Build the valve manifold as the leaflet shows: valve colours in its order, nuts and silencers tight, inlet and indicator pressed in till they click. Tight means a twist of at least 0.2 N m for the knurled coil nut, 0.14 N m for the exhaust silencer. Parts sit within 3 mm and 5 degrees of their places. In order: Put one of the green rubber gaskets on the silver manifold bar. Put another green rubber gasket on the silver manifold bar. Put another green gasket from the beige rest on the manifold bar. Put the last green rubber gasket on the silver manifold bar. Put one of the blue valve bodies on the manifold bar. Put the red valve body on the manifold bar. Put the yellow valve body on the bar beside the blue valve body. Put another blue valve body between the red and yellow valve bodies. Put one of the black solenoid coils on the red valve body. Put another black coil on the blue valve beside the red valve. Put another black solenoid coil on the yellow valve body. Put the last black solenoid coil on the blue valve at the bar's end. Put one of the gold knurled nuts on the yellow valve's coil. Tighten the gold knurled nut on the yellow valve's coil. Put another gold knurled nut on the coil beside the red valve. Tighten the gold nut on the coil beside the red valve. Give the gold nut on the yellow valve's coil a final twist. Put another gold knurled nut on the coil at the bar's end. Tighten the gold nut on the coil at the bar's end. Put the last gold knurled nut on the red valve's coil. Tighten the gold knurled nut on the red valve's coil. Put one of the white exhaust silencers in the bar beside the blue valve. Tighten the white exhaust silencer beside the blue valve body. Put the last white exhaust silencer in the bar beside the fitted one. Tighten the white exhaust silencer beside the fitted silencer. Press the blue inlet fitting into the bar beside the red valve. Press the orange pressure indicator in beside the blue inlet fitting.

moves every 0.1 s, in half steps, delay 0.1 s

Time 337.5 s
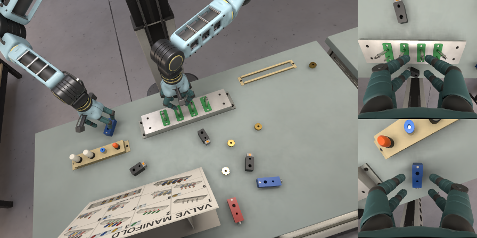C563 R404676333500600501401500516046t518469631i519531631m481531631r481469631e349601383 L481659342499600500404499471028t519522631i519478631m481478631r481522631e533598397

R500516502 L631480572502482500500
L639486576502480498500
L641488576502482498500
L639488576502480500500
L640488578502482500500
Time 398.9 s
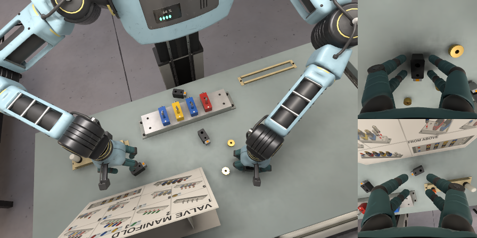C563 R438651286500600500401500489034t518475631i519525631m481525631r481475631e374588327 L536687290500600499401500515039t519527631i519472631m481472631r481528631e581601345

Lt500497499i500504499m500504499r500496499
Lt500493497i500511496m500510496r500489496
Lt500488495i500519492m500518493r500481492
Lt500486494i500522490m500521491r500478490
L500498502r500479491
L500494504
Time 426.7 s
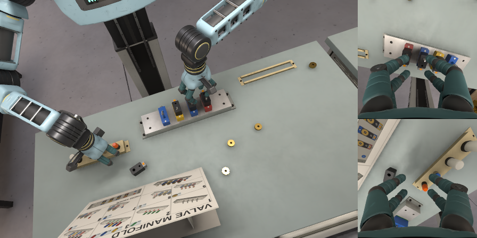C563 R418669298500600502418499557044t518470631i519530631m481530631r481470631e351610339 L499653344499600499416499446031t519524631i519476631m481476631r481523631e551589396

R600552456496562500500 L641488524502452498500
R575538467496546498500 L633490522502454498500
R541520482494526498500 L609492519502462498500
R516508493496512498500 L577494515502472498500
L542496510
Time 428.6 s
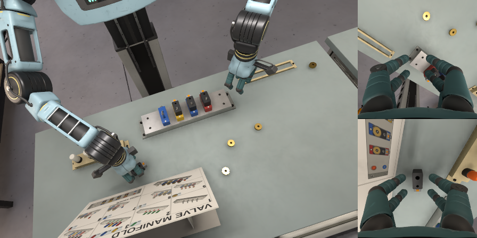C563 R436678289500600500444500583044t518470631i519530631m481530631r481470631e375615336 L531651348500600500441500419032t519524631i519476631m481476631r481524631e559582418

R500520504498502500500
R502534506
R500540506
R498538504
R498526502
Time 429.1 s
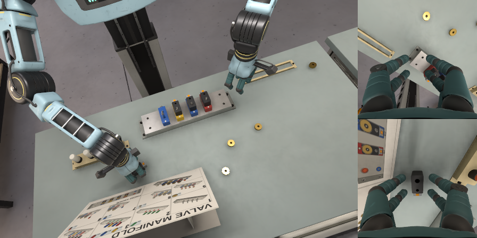C563 R436684289500600500445500583044t518470631i519530631m481530631r481470631e377616336 L531651348500600500441500419032t519524631i519476631m481476631r481524631e559582418

R498514500
hold
hold
R498500502
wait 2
Rt500512500i500489500m500488500r500512500
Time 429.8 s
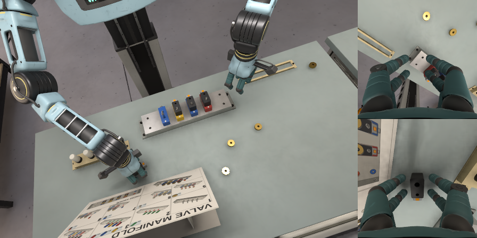C563 R437687289500600499445501583044t518470631i519530631m481530631r481470631e378617337 L531651348500600500441500419032t519524631i519476631m481476631r481524631e559582418

Ri500488500
Rt500512500i500488500m500488500r500512500
Rt500502499i500497499m500497499r500503499
Rt500505498i500492497m500491497r500509497
Rt500510496i500483493m500483493r500517493
Rt500513495i500479491m500479491r500521491
Ri500480492
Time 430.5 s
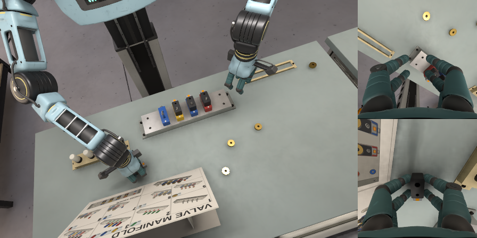C563 R437687289500600499445501583021t518482630i519519630m481519630r481481631e378617337 L531651348500600500441500419032t519524631i519476631m481476631r481524631e559582418

R498492502500498500500
R498486504
R505468516500488500500
R516444537500472500500
R531422563500450500500
R544408586500432500500
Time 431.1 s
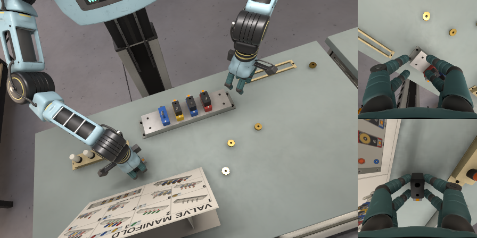C563 R438681293500600499437501578020t518482630i519519630m481518630r481482630e376616337 L531651348500600500441500419032t519524631i519476631m481476631r481524631e559582418

R553404604502420500500
R557402610502414500500
R559408613502410502500
R559416613502410502500
R559440617502412502500e550490494
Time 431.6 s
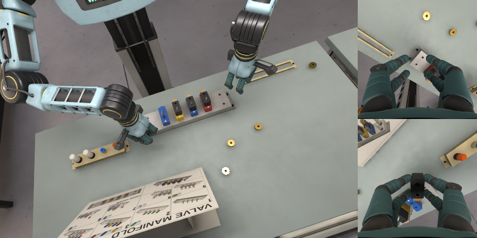C563 R450661314501600498404501529020t518482630i519519630m481518630r481482630e375612334 L531651348500600500442500419032t519524631i519476631m481476631r481524631e559582418

R561470619502414502500e556500504
R555498606502426502500
R540514582502446500500
R522516551502468500500
R509510526
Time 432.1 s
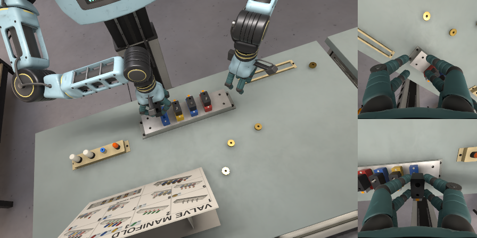C563 R462658335500600499403500476020t518482630i519519630m481518630r481482630e385612334 L531651348500600500441500419032t519524631i519476631m481476631r481524631e559582418

hold
hold
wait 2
R498500502500498498500
R500502500498498496500
R500506498
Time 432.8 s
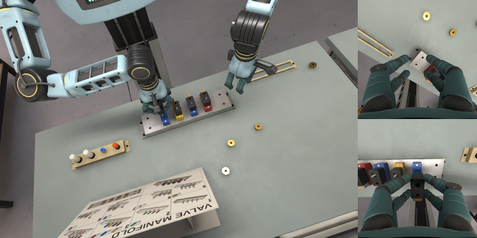C563 R463659337500600499404500472020t518482630i519519630m481518630r481482630e386612335 L531651348500600500441500419032t519524631i519476631m481476631r481524631e559582418

R498510500498498498500
R496512500
R496512502
R498512500
R498512500
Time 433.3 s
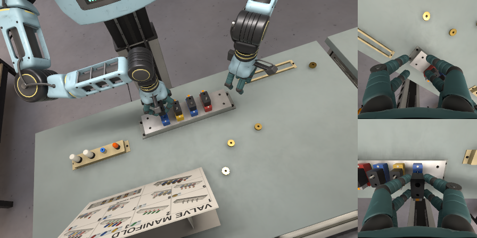C563 R463661337501600498404501471020t518482630i519519630m481518630r481482630e386613335 L531651348500600500441500419032t519524631i519476631m481476631r481524631e559582418

R498514500
R496512502
R496512502
R496512502
R498514502
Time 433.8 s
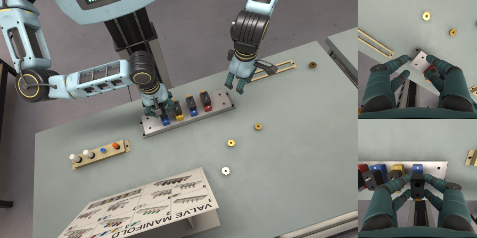C563 R463664337501600498404501471020t518482630i519519630m481518630r481482630e385614336 L531651348500600500441500419032t519524631i519476631m481476631r481524631e559582418

R498516500
R498514500
R498512500
R498512500
R498514500
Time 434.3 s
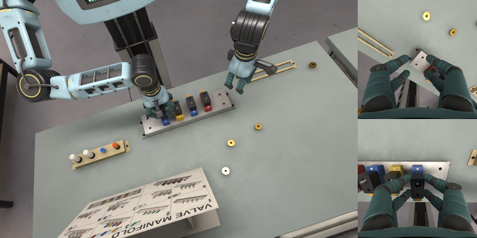C563 R463667337501600498404501471020t518482630i519519630m481518630r481482630e385615336 L531651348500600500441500419032t519524631i519476631m481476631r481524631e559582418

R498514500
R498514500
R498512500
R498510500
hold
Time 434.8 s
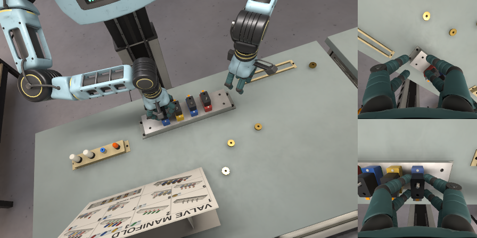C563 R463670337501600498404501471020t518482630i519519630m481518630r481482630e385615337 L531651348500600500441500419032t519524631i519476631m481476631r481524631e559582418

hold
hold
Rt500506499i500490497m500490497r500510497 L498496500t500505500i500495501m500495500r500505500
R498496500t500501500i500501500m500501500r500501500 L498498498500498502500
R498486500t500498500i500502500m500502500r500498500 L493510484502486506500
R496472500t500497500i500503500m500503500r500497500 L488528464506468510500i500498500
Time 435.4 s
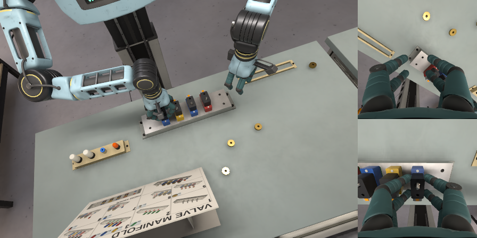C563 R463671337501600498404501471022t518482630i519520630m481519630r481481631e385616337 L531650348500600500442500419039t519528631i519473631m481473631r481527632e559582418

R490448496498502500500 L481552433509442520500
R478432493500506500500 L474572405511420528500
R449434480500512500500t500498500m500501500r500498500 L471584387508404536500
R418448468502520500500t500498500i500501500m500502500r500498500e427488489 L469590381504398538500
R386466455502528502500t500498500r500498500e398492497 L469590383496396538500
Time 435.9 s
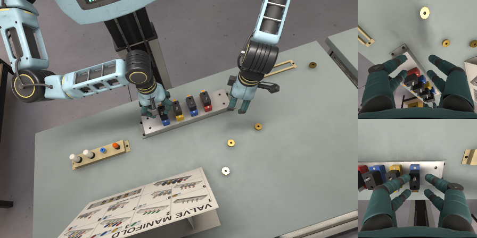C563 R460661335502600498404501474028t518478630i519523630m481522630r481478631e382613335 L527662333483599504480500402042t519529631i519471631m481471631r481529631e554589404

R368478448502532502500t500498501i500501501m500502501 L469588389492398536500
R359482444502534502500i500501501 L474572409487414531500
R357484442502536502500 L481554433487436521500
R357484442502536502500i500501500 L490530462490462510500
R357486442502536502500
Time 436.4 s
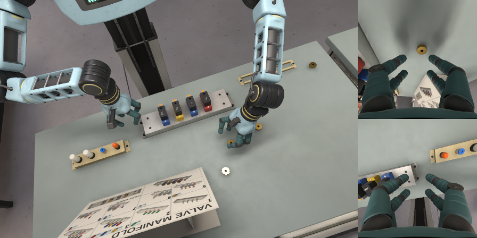C563 R434655324502600498400502496032t518476631i519524631m481525631r481476631e357609336 L520679311463591483545502411042t519529631i519471631m481471631r481529631e545601393

R357486442502534502500 L498502496
R357486442502534502500 L498500500498498500500
R361484444502534502500
R367484446502534502500
R392488457500528502500 L500498502
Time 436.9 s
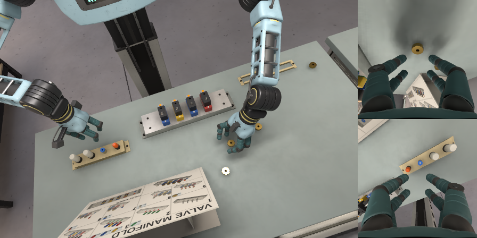C563 R407653313501600499402501519033t518476631i519525631m481525631r481476631e334599345 L520681309463590478552501415042t519529631i519471631m481471631r481529631e544603392

R418490468500520502500
R455494484
R480496493
R496498500500502502500
hold
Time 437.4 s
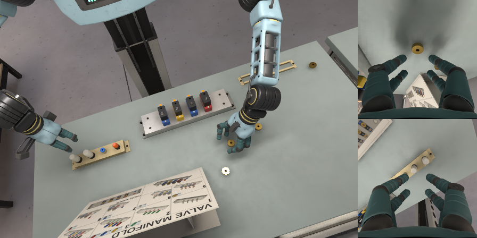C563 R388651305501600500406501535033t518476631i519525631m481525631r481476631e326592351 L520681309463590478552500415042t519529631i519471631m481471631r481529631e544603392

hold
hold
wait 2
R502500504 L502498504
hold
hold
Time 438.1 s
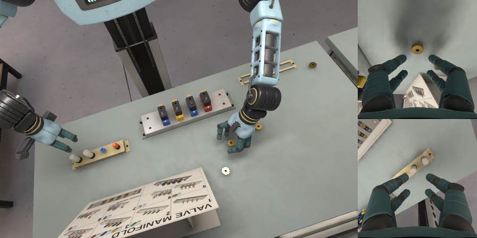C563 R388651305500600500406500535033t518476631i519525631m481525631r481476631e326593350 L520681309463590478552500415042t519529631i519471631m481471631r481529631e544603392

hold
hold
L498510502
L498522502498500500500
L498530502
L500528502
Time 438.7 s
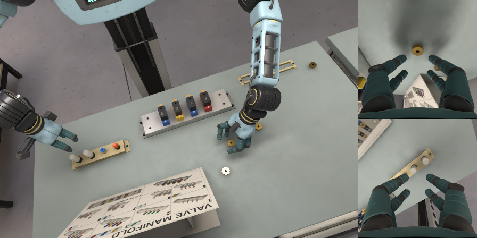C563 R388651305500600500406500535033t518476631i519525631m481525631r481476631e326593350 L520682309463590477552500415042t519529631i519471631m481471631r481529631e544603392

L498522502
L500516502
hold
hold
hold
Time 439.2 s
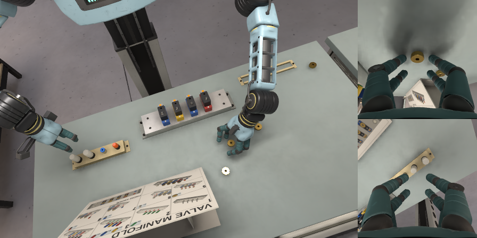C563 R388651305500600500406500535033t518476631i519525631m481525631r481476631e326593350 L520687309462590477552500415042t519529631i519471631m481471631r481529631e542606391

hold
L502498504500500498500
hold
hold
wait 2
Lt500488500i500512500m500512500r500487500
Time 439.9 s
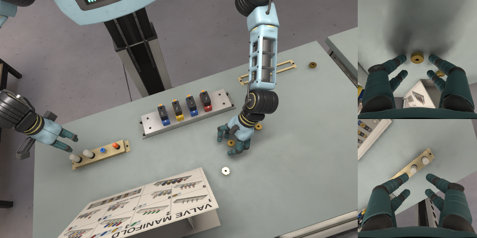C563 R388651305500600500406500535033t518476631i519525631m481525631r481476631e326593350 L520687309463590477552499415042t519529631i519471631m481471631r481529631e542605392

hold
Lt500488500i500513500m500513500r500487500
Lt500497499i500505499m500505499r500495498
Lt500495498i500508497m500507497r500493497
Lt500492496i500513494m500510495r500490495
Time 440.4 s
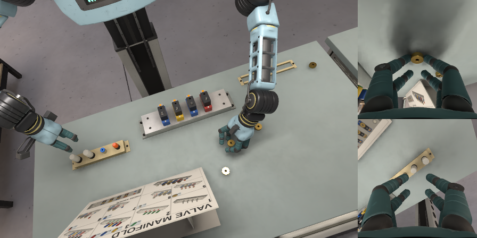C563 R388651305500600500406500535033t518476631i519525631m481525631r481476631e326593350 L520687309463590477552499415022t519519631i519481632m481484631r481515631e542605392

L498496504i500513495r500491496
L496488504500498500500t500491497i500514495m500507497r500492497
L486470511500490500500m500504499r500496499
L469446519500476500500m500502500e535464528
L445424534500458500500e548452546
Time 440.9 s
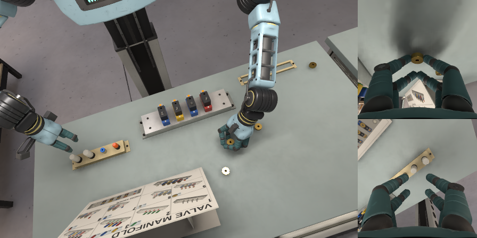C563 R388651305500600500406500535033t518476631i519525631m481525631r481476631e326593350 L519684309464590476555499416020t519518630i519482631m481493627r481506627e543605393

L422410551500442502500
L405404562500432502500
L395400565500426504500
L391404563500424504500
L391414563500422502500
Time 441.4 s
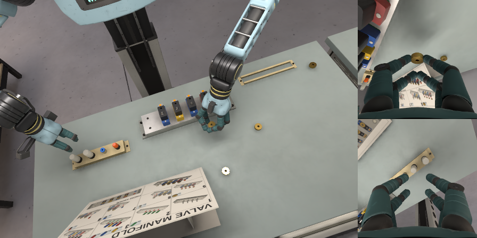C563 R388651305500600500406500535033t518476631i519525631m481525631r481476631e326593350 L502665320479590463586499448019t519517630i519482631m481493628r481506627e552595403

L389440565500424502500
L389472565500426502500
L402500556498436502500
L426514543498452502500
L455514528498472500500
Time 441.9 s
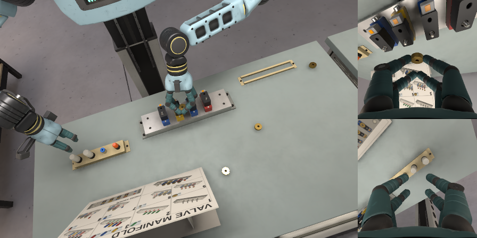C563 R388651305500600500406500535033t518476631i519525631m481525631r481476631e326593350 L481657333500590456600500499019t519517630i519482631m481493628r481506627e548601397

L479510515500486500500
L492504508
hold
hold
hold
L500500510494502500500e506496506
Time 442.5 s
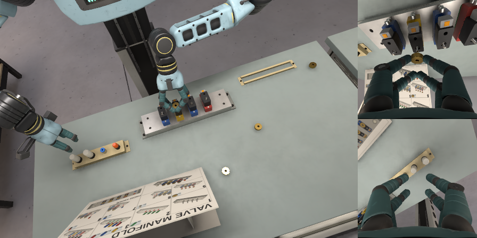C563 R388651305500600500406500535033t518476631i519525631m481525631r481476631e326593350 L477659335504590456600500508019t519517630i519482631m481493628r481506627e543606393

L501502518488504501500e511496516
L501502518488504499500
L501500512492502500500
hold
hold
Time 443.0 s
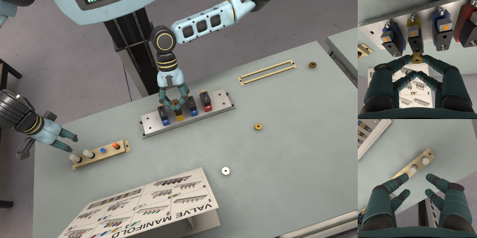C563 R388651305500600500406500535033t518476631i519525631m481525631r481476631e326593350 L477659337503587451600500506019t519517630i519482631m481493628r481506627e544605395

hold
hold
hold
L502500504
hold
hold
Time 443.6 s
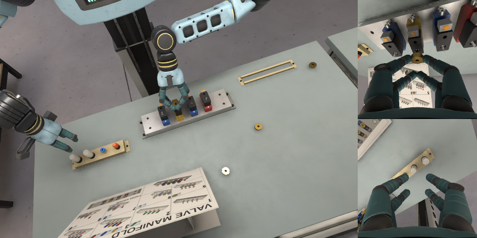C563 R388651305500600500406500535033t518476631i519525631m481525631r481476631e326593350 L477659337503587451600500506019t519517630i519482631m481493628r481506627e545605396

hold
L502498502
hold
L502500500500498500500
L500504500
L500510502
L500512502
L500514502
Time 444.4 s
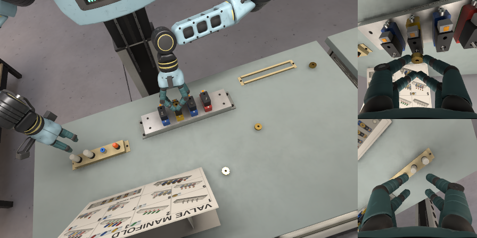C563 R388651305500600500406500535033t518476631i519525631m481525631r481476631e326593350 L477660337503587451600500507019t519517630i519482631m481493628r481506627e544606396

L500514502
L500512504
Lt500492498i500515495m500503499
hold
hold
L500502502500548498500
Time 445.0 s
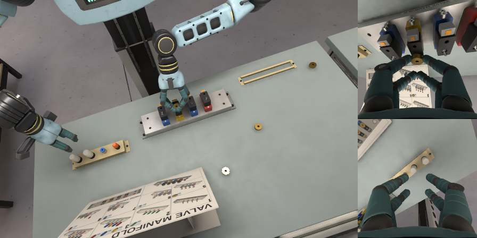C563 R388651305500600500406500535033t518476631i519525631m481525631r481476631e326593350 L477662337503587451600500507018t519516630i519482631m481493627r481506627e544607396

L500502502502596498500e546444534
L500502504500632500500
L500502504500642502500
L500500502500644502500
L498498500498644502500
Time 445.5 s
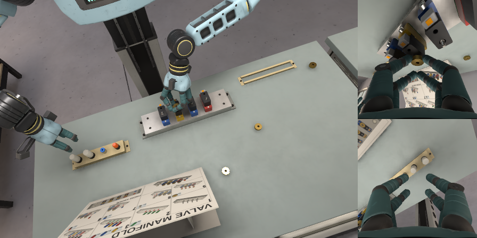C563 R388651305500600500406500535033t518476631i519525631m481525631r481476631e326593350 L476663338475588460584500446015t519516630i519484630m481493628r481507627e551597401

R498500500 L496496498498644502500
L496496498498644504500
L494496500500646504500e458496420
L494496502500646504500
L494496504500646502500
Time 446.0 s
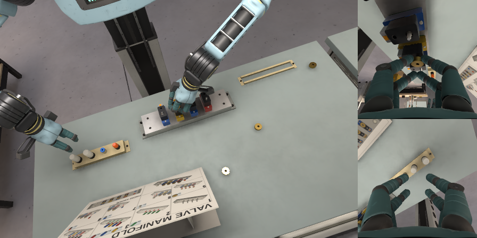C563 R388651305500600500406500535033t518476631i519525631m481525631r481476631e326593350 L476663339452588502495500400013t519514630i519485630m481493628r481507627e549592393

L494496506500646500500
L494496508500646500500
L494496510502646500500t499494499i500511496m500504499r500496499
L496496510502646500500
L496496510502646500500
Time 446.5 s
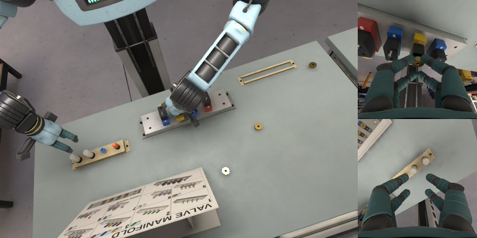C563 R388651304500600500406500535033t518476631i519525631m481525631r481476631e326593350 L476663339478588543411500455010t519514630i519487630m481493628r481506628e533592374

L499498512500646498500
L503498512500646498500
L505498512500646498500
L506498510502646498500
L508498510502646498500
